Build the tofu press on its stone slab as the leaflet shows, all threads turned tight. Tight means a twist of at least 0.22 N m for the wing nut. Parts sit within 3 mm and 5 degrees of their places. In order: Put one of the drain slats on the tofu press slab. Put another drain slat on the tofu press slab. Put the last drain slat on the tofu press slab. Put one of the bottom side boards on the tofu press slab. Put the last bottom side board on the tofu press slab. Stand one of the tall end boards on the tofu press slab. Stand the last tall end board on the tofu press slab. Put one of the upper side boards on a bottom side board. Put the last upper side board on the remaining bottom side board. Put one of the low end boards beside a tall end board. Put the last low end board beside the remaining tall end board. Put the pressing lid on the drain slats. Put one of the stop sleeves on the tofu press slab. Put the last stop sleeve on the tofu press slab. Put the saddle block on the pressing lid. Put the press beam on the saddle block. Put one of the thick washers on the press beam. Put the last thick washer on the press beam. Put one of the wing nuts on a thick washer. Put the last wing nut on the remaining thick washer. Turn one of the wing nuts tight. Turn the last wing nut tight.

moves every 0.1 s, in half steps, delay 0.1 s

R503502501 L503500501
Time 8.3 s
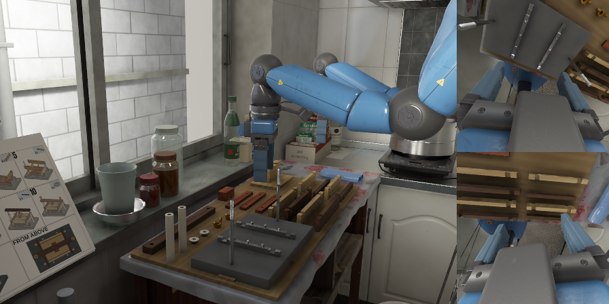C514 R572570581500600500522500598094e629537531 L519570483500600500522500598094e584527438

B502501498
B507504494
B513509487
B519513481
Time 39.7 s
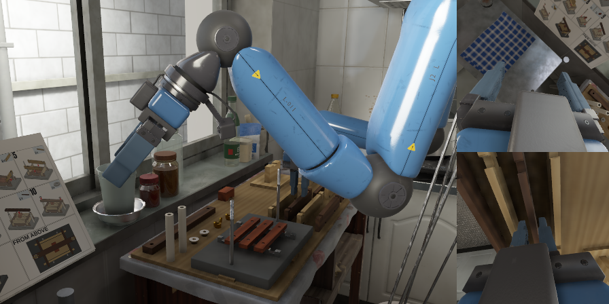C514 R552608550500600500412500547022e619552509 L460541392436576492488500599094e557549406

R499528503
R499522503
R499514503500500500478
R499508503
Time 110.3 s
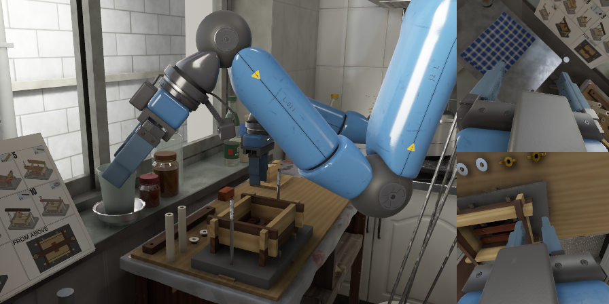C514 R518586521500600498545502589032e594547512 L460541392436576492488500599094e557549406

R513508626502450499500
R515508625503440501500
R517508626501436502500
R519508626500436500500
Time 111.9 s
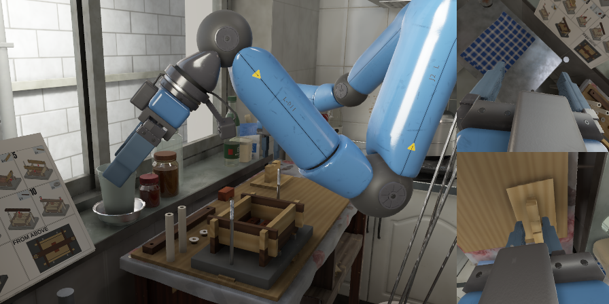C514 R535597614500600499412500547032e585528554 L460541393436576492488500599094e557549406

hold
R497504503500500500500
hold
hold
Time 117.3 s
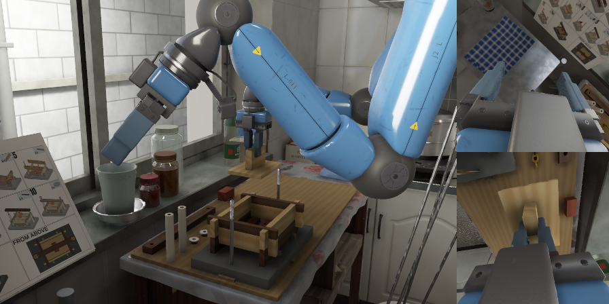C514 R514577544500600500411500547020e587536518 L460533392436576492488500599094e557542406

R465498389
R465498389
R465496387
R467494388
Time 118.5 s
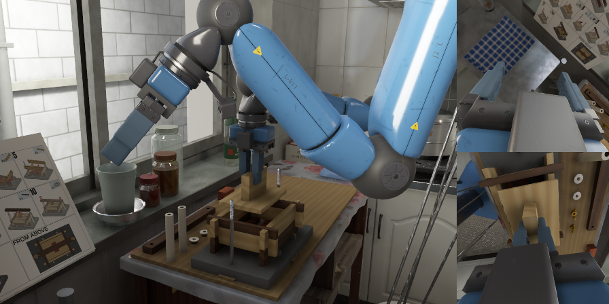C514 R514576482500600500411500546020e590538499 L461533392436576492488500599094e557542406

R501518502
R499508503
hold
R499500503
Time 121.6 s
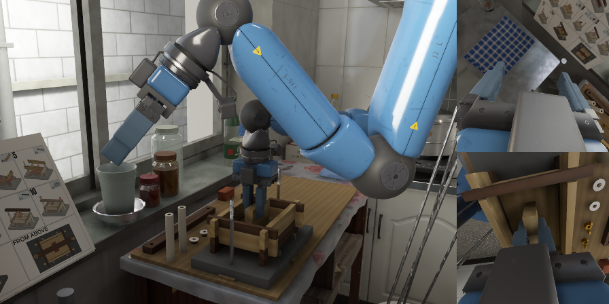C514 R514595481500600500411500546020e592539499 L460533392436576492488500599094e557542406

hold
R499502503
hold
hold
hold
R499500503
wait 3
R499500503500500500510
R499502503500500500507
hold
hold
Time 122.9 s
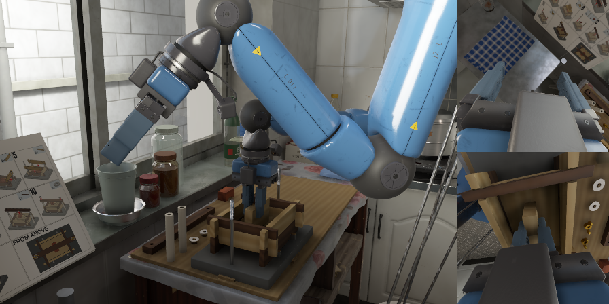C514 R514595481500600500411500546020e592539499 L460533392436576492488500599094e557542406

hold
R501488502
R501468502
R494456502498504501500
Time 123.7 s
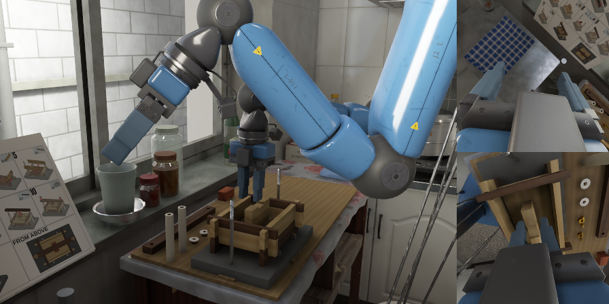C514 R508582480495600494419499558027e586536499 L461533392436576492488500599094e557542406

R384486477479558519500
R377494477481560522500
R378500479484560525500
R390508483487554527500
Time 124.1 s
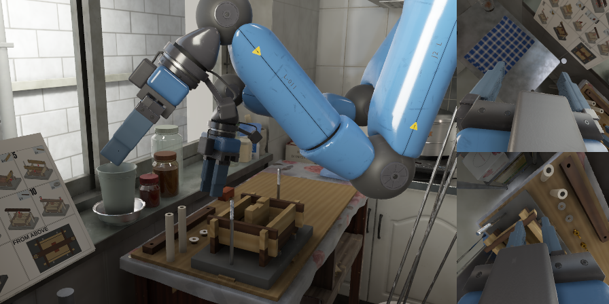C514 R482579475477596486451500587031e573529497 L460533392436576492488500599094e557542406

R409516486490546523500
R437526492496532517500
R467536498497518510500
R487532501
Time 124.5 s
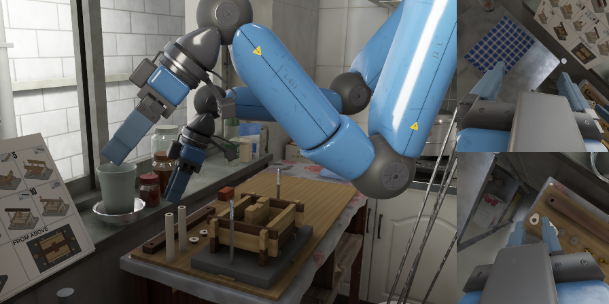C514 R465583472460591491479500598031e566523494 L460533392436576492488500599094e557542406

R497516503501502502500
R501504504501500502500
hold
hold
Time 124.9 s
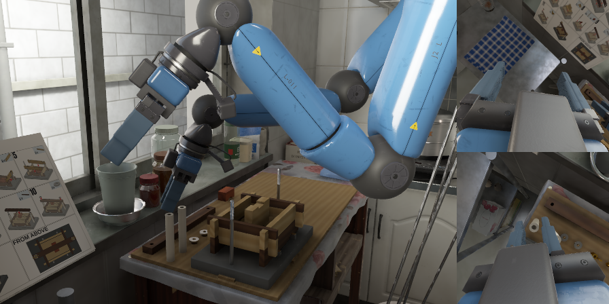C514 R464586472458591491481500598031e566524494 L460533392436576492488500599094e557542406

R499512503
R501532502
R501540502
R501538502
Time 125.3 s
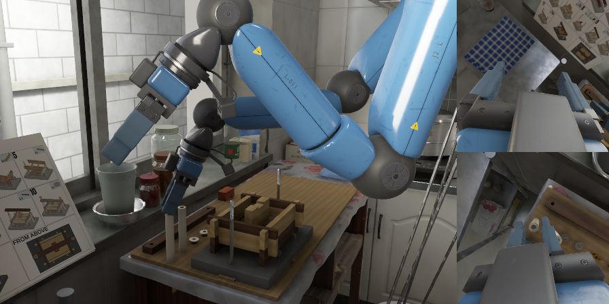C514 R465590472459591491481500598031e566523494 L460533392436576492488500599094e557542406

R499532503
R499524503500500500469
R499512503
hold
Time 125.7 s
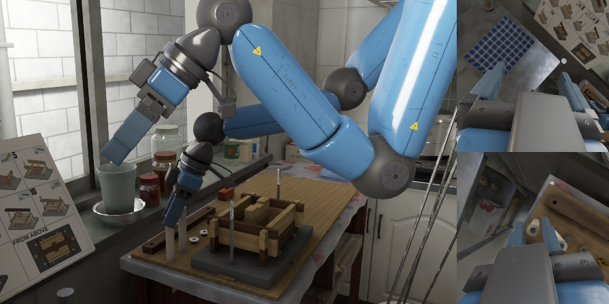C514 R465596472458591492481500598031e564522494 L460533392436576492488500599094e557542406

hold
hold
hold
hold
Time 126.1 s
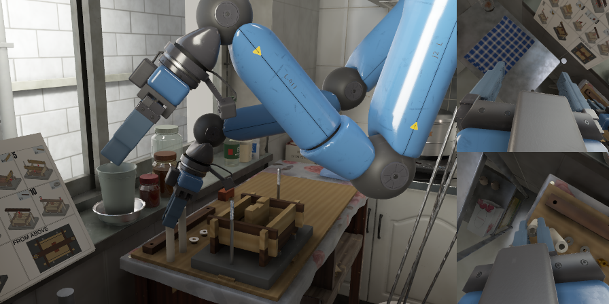C514 R465596472458591492481500598017e564522494 L460533392436576492488500599094e557542406

R499488503
R499468503
R501446504
R503428503
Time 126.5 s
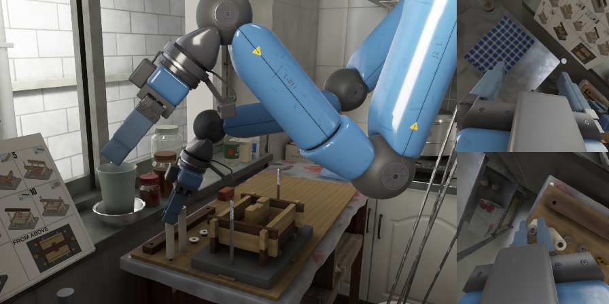C514 R464591472458591492481500598017e566524494 L460533392436576492488500599094e557542406

R516418496
R532414488
R551412482500498500500
R564408477500492500500
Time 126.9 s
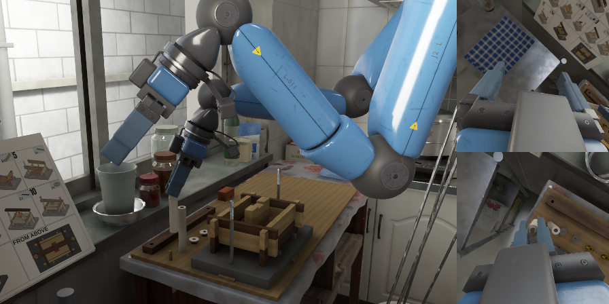C514 R470573470458590491480500598017e573529494 L460533392436576492488500599094e557542406

R571410472500488500500
R573416472499488498500
R573428472499488498500
R568446471499488498500
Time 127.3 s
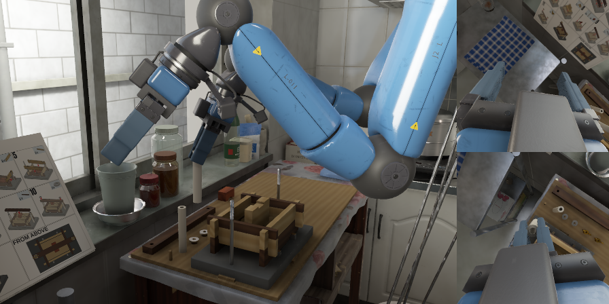C514 R485553463458590488473500596017e580533493 L460533392436576492488500599094e557542406

R562472472499488498500
R556498474501490497500
R540518482500494500500
R520526492500496500500
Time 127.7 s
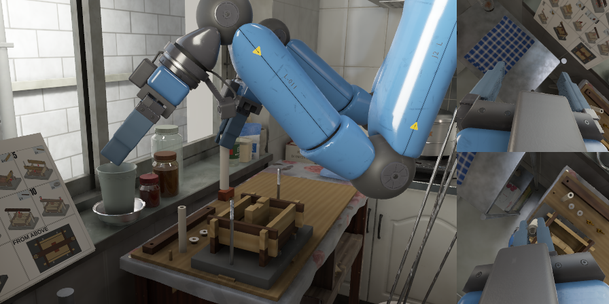C514 R499548457460591485465500594017e587536492 L460533392436576492488500599094e557542406

R506524500
R499512503
hold
hold
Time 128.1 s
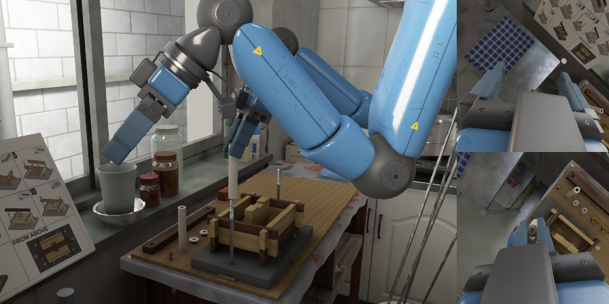C514 R500552456460591485464500593017e589537492 L460533392436576492488500599094e557542406

hold
R499504503
R496508501499500498500
R494510502
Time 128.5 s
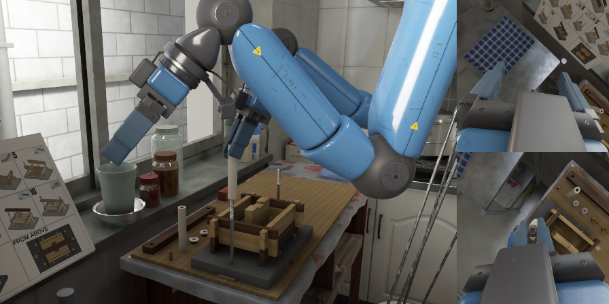C514 R500552456461591485464500593017e589537492 L460533392436576492488500599094e557542406

R494510502
R497510503
R499512503
R499508503498500501500
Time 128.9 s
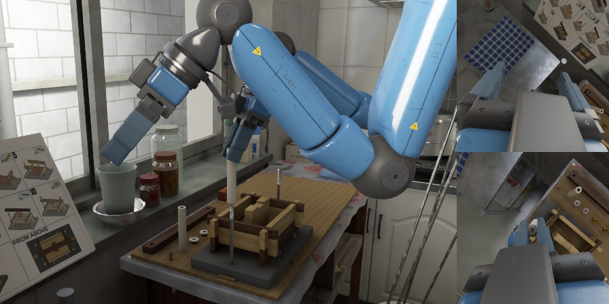C514 R500554456461591485464500593017e589537492 L460533392436576492488500599094e557542406

hold
R500502504
hold
R499502503
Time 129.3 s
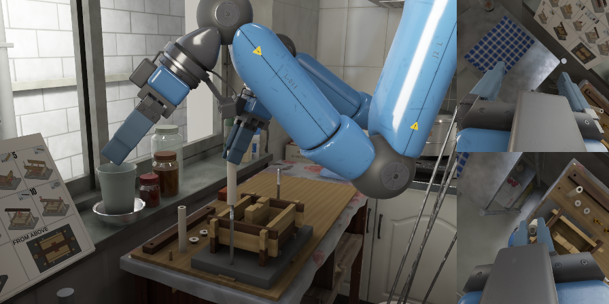C514 R500555456461591484464501593017e589537493 L460533392436576492488500599094e557542406

R499512503
R499530503
R499548503
R499558503
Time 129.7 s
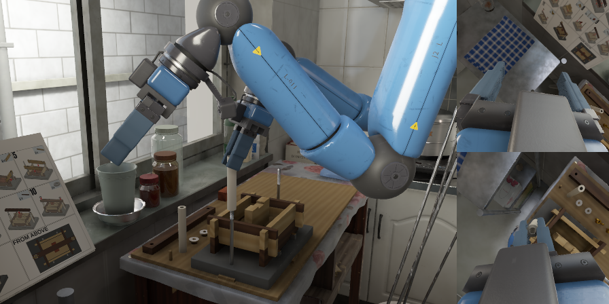C514 R500561456461591484464501593017e591538493 L460533392436576492488500599094e557542406

R497562503
R500566504
R497566503
R499564503
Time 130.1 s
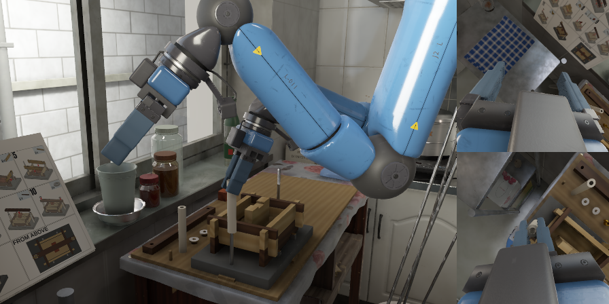C514 R500575456461591484464501593017e595539495 L460533392436576492488500599094e557542406

R497558503
R497552503
R497544503
R497538503502502499500
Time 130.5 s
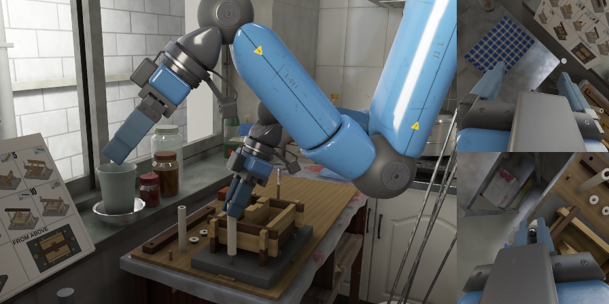C514 R500586456461591484464501593017e597540496 L461533392436576492488500599094e557542406

R497530503
R497520503
R497512503
hold
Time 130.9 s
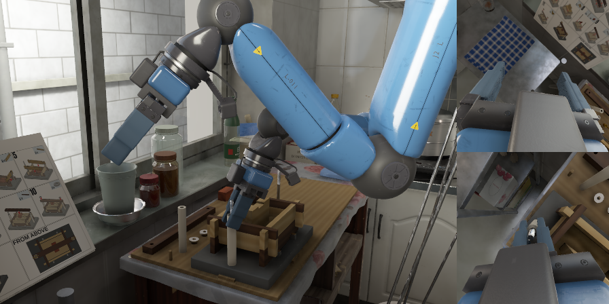C514 R500590456460591485465500594017e597540496 L461533392436576492488500599094e557542406

hold
R497502503500500500500
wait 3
R497502503500500500510
R497502503500500500509
hold
hold
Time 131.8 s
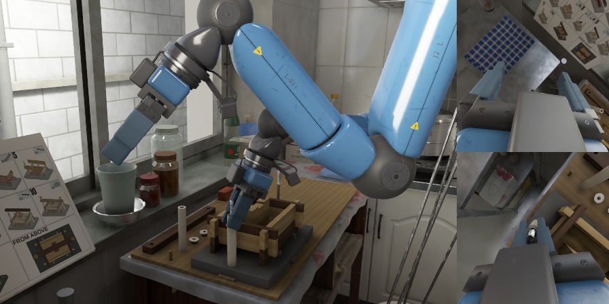C514 R500590456460591485465500594026e597540496 L460533392436576492488500599094e557542406

R499500503
R501484502
R499466503499500498500
R497444503
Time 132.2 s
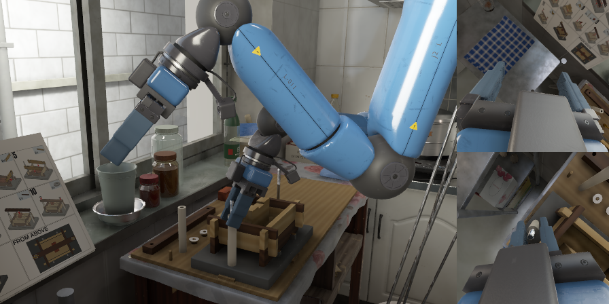C514 R499586456461591485465500594026e597540495 L460533392436576492488500599094e557542406

R495430504
R486434508
R473448513500500500505
R458470525
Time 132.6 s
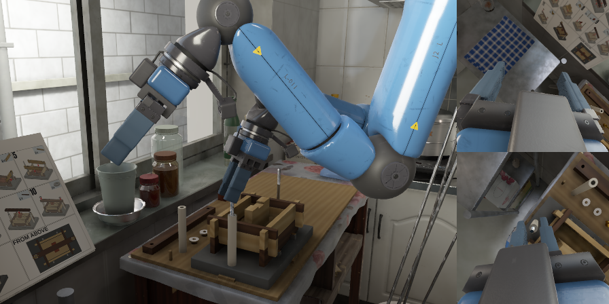C514 R497572457461591485465500594026e592538494 L460533392436576492488500599094e557542406

R445490541500502500500
R433508560500510500500
R426518574500518500500
R427528576500522500500
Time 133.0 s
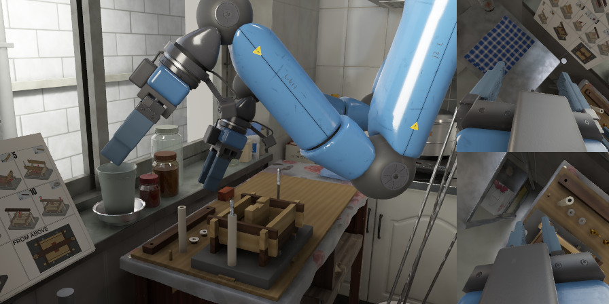C514 R483573469460591488471500596031e583534496 L460533392436576492488500599094e557542406

R433538571500522500500
R448544559501518502500
R462546545501514502500
R477544528
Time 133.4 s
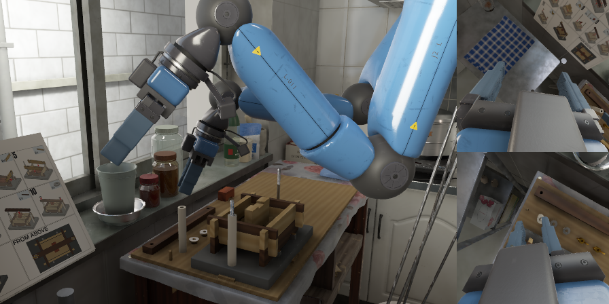C514 R471581481459591494485500599031e574530499 L460533392436576492488500599094e557542406

R489536515500504500500
R496522506
R499508503499502503500
hold
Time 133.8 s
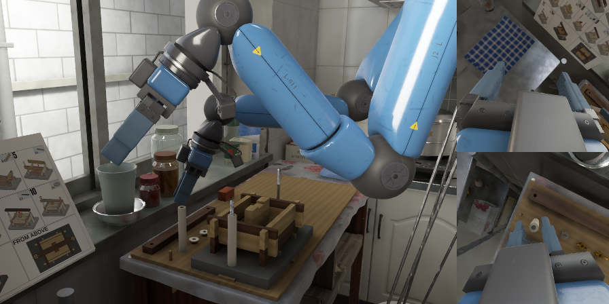C514 R470586483458591494487500599031e573529499 L460533392436576492488500599094e557542406

R501502502500500500500
R499504503
R501520502
R501536502
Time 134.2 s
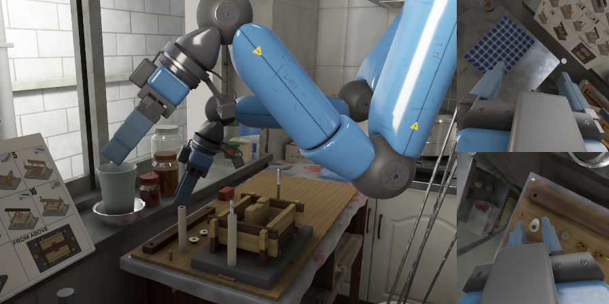C514 R470588483458590494487500599031e574529499 L460533392436576492488500599094e557542406

R501540502
R499536503
R499528503
R501520502500500500469
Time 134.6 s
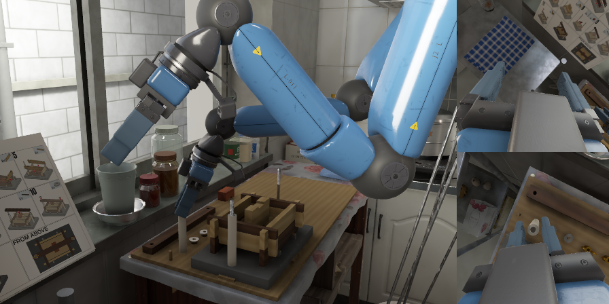C514 R470595483458591494487500599031e573529499 L460533392436576492488500599094e557542406

R501512502
hold
hold
hold
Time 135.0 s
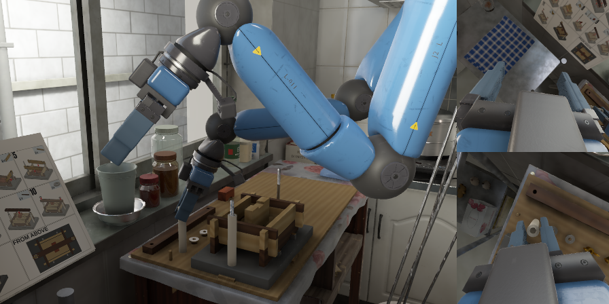C514 R470597483458591495487500599018e573529499 L460533392436576492488500599094e557542406

hold
R499500503
R499484503
R499462503
R500444504
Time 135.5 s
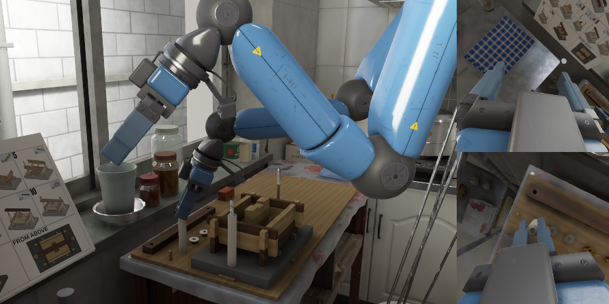C514 R470594483458591495487500599017e573529499 L460533392436576492488500599094e557542406

R504432505
R520432514
R539436523
R559438535499504498500
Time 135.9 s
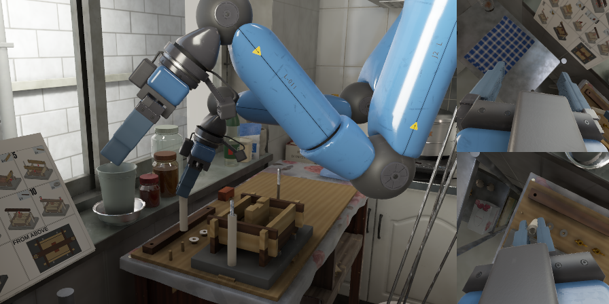C514 R473579484458590495487500599017e578533500 L460533392436576492488500599094e557542406

R576436546499508498500
R585438553500512500500
R588440554500512500500
R588442554499512498500
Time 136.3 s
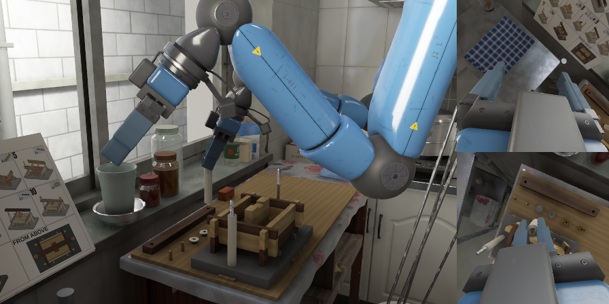C514 R491564493457590497493500600017e592539504 L460533392436576492488500599094e557542406

R588444554499514498500
R588448554501514497500
R590452555502514499500
R588462554500512500500
